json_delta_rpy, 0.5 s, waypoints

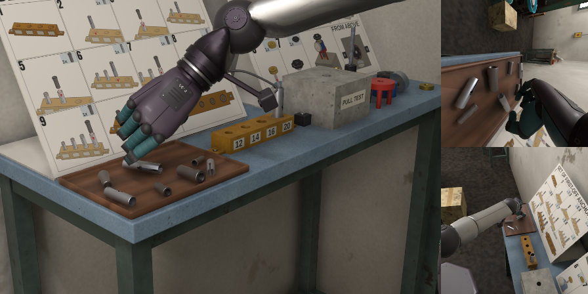R 614 -60 36, 69 -7 -72, -9 98 -19, 13, tips 17 27 107, 17 67 108, 6 43 74, -10 40 66, -22 39 60. Camera 87 649 364, 45 -82 -34, -88 -48 0

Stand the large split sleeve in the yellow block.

{"arm": {"position": {"x": -4.3, "y": -1.7, "z": -12.3}, "rotation": {"roll": 10.5, "pitch": 0.7, "yaw": 0.8}, "thumb": {"thumb_x": 0.0, "thumb_y": -0.2, "thumb_z": 0.1}, "index": {"index_x": -0.2, "index_y": 0.1, "index_z": 0.0}, "middle": {"middle_x": 0.0, "middle_y": 0.1, "middle_z": -0.4}, "little": {"little_x": 0.2, "little_y": 0.0, "little_z": 0.1}}}
